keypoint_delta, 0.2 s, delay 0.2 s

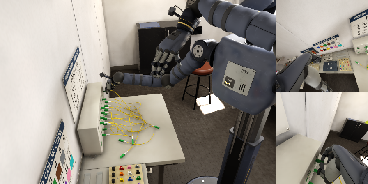R -260 754 1226, -44 90 -1, -12 -5 99, 0, tips 18 36 106, 20 56 108, 6 45 63, -11 42 56, -22 42 51. L 89 316 657, 0 100 0, 84 0 54, 96, tips 15 12 123, 21 -106 124, 4 -106 125, -13 -107 122, -28 -104 102. Base. Camera 1787, -2 53 85, 100 5 0

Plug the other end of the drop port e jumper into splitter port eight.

R507504502501501488500502502t500495500i498505500m500499500r500500500l501500500 L499500500 B500500500
